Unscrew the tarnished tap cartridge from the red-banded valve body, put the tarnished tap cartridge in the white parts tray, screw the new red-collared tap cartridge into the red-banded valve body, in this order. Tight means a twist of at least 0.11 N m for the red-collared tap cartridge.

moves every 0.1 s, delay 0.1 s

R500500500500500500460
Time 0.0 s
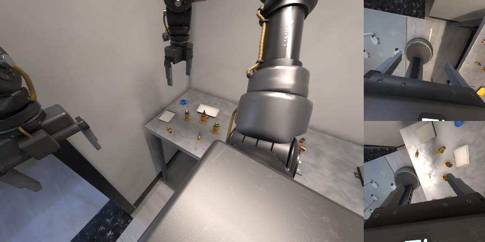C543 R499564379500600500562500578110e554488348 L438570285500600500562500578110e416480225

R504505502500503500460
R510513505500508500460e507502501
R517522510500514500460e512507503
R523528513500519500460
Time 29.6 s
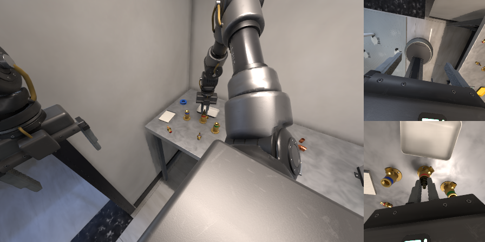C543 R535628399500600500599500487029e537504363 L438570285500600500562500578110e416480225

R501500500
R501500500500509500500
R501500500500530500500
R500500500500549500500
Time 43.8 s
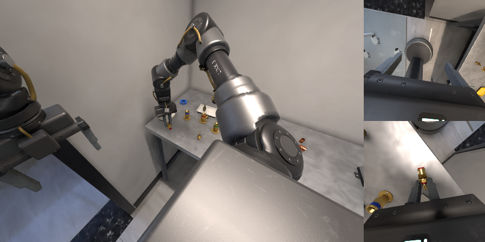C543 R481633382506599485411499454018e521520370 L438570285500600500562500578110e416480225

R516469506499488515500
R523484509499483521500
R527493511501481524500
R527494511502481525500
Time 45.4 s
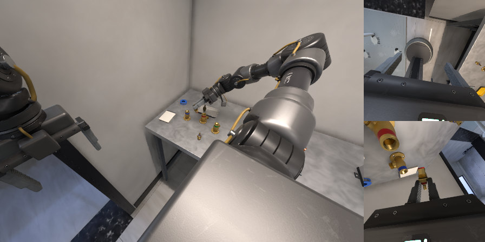C543 R521614396417553482508478403018e598537353 L438570285500600500563500578110e416480225

R528500507513494521500
R520509504509496515500
R512517502506497510500
R504517501
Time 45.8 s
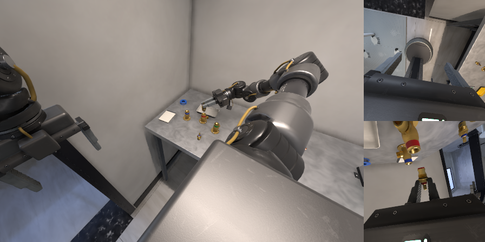C543 R531615399407533482519499402018e598552355 L438570285500600500562500578110e416480226

R500511500
R499505499
hold
hold
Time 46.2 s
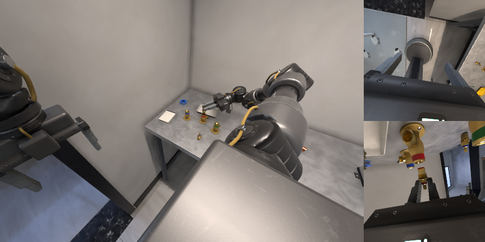C543 R532619399407531482519501402018e597556356 L438570285500600500562500578110e416480226

hold
hold
R501501501
R502502502
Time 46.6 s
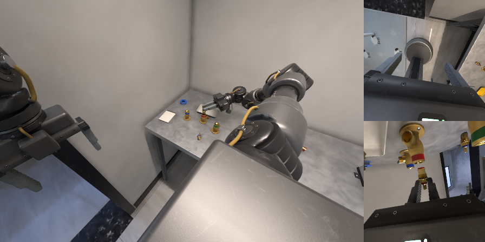C543 R532619399407531482519500402018e596556356 L438570285500600500562500578110e416480225

R502504502
R501505501
R500506500
R500506499
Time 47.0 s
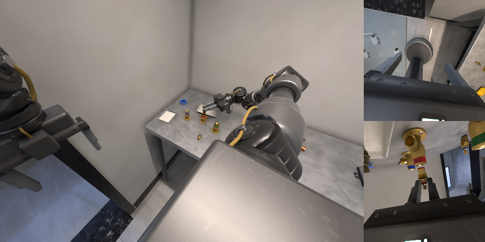C543 R533621400407531482519500402018e594560358 L438570285500600500562500578110e416480225

R500506499
R500505500
R499506500
R500506500
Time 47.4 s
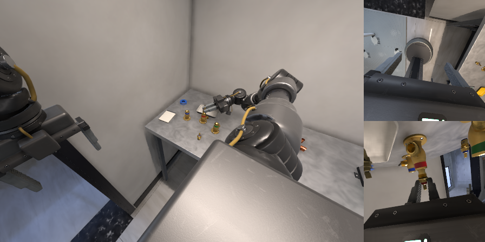C543 R533623399407531482519500402018e592563359 L438570285500600500562500578110e416480226

R500506500
R500506500
R500505500
hold
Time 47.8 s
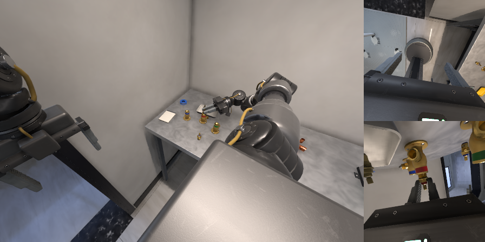C543 R533626399407531482519500402016e590566360 L438570285500600500562500578110e416480226

hold
hold
R500501501500500500515
hold
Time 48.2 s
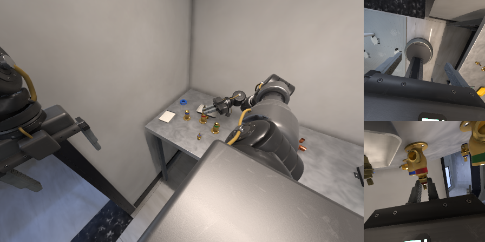C543 R533626399407531482520500402016e590567360 L438570285500600500562500578110e416480226

hold
hold
hold
hold
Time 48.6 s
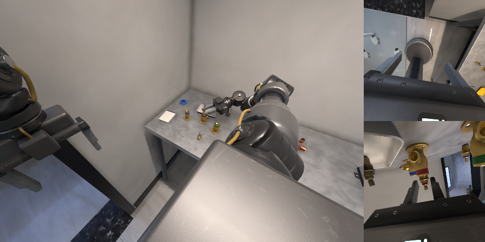C543 R533626399407531482519500402031e590568360 L438570285500600500562500578110e416480225

hold
R499500507502501496500
R499501504502501494500
R501499498501501493500
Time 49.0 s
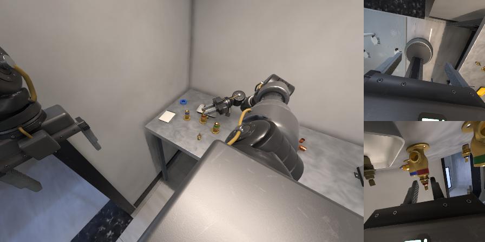C543 R532627400408535482519501402032e593561358 L438570285500600500562500578110e416480226

R502499498501500493500
R502501499501499492500
R501501500502500492500
R501500499503500489500
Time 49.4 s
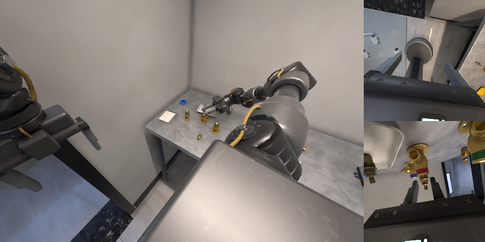C543 R533627400411542482520500402031e598552354 L438570285500600500562500578110e416480225

R501501499504500483500
R502501499505500476500
R502502499505500471500
R503503499506500465500
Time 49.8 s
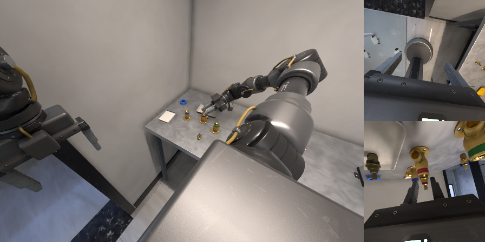C543 R533627400425564486519501402031e597539354 L438570285500600500562500578110e416480226

R504503499510496463500
R504501499513487467500
R502500500515478474500
R501500500515470481500
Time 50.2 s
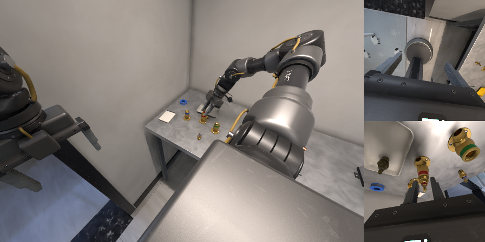C543 R535628399463593492531504405031e589531358 L438570285500600500562500578110e416480226

R500499501513464486500
R500499501511462488500
R500499500508463488500
R500499499506467489500
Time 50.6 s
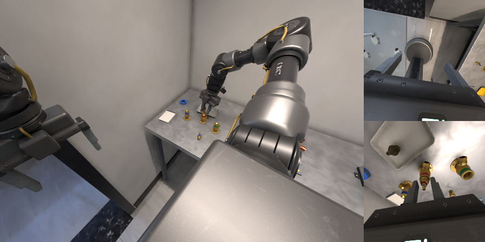C543 R535628400486599497574508433031e577523362 L438570285500600500562500578110e416480225

R500499500504472491500e470481505
R500500500503479493500e462474503
R500500500502486495500e460473501
R500499499501493498500
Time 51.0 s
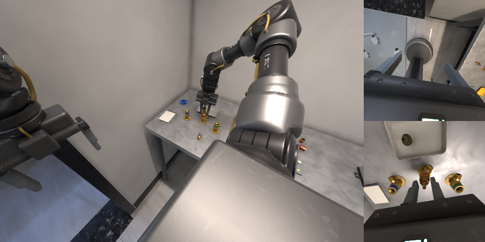C543 R535628400499600500594501465031e562513364 L438570285500600500562500578110e416480225

hold
hold
hold
hold
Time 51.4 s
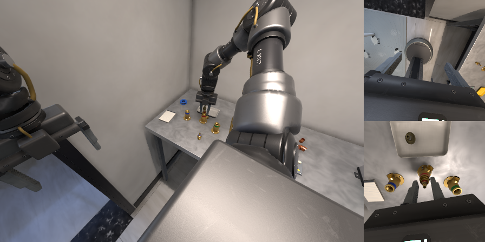C543 R535628399500600500595500468031e561512364 L438569285500600500562500578110e416480225

hold
R499499500
R499499500
hold
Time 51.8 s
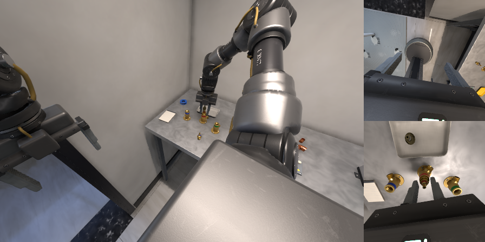C543 R535628400500600500595500468031e561512364 L438569285500600500562500578110e416480225

hold
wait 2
R500500499500500500469
hold
hold
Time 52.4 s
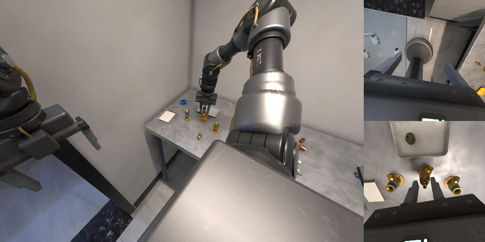C543 R535628399500600500595500468031e561512364 L438569285500600500562500578110e416480225

hold
hold
hold
hold
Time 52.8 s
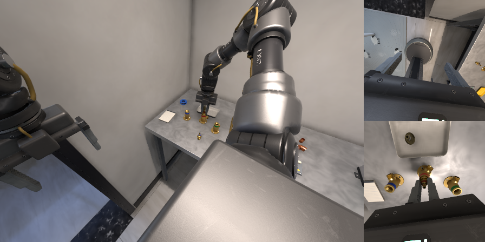C543 R535628399500600500595500468016e561512364 L438569285500600500562500578110e416480225

hold
R499499500500510500500
R499499500500532500500
R500499500500550500500
